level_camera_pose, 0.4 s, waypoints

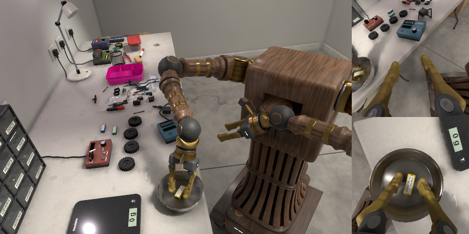R -47 678 495, -21 90 -38, -88 -1 47, 36. L 129 599 675, -69 59 43, 53 0 85, 50. Camera 713, -5 61 79, 100 9 0
R488670374479590462412499547036 L532650419431559543553500585050

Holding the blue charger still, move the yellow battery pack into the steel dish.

R488657374478590462412499547044 L532650419432559543554500584050
